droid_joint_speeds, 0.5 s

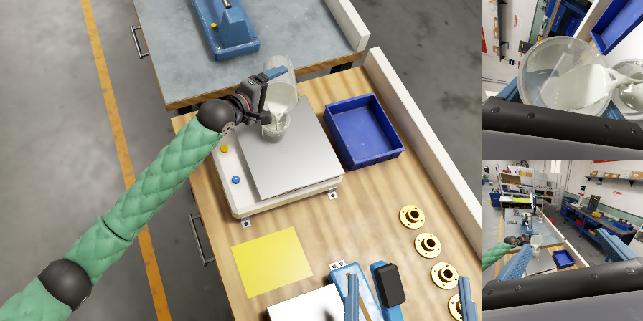R joints 65 75 -42 140 36 -53 -141, 670 -290 613, 95 30 -7, 31 -87 38, 110. L joints 47 5 -21 68 27 -37 93, 1140 44 243, 88 -38 -27, -31 -4 -95, 96. Torso joints 799. Camera 490 -154 1128, 42 19 -89, 44 -90 1

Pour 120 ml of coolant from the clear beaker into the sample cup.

[0.00, 0.00, 0.00, 0.00, 0.00, 0.00, 0.00, 0.00, -0.01, 0.00, 0.00, 0.01, -0.01, 0.03, -0.01, 0.22, 0.000]
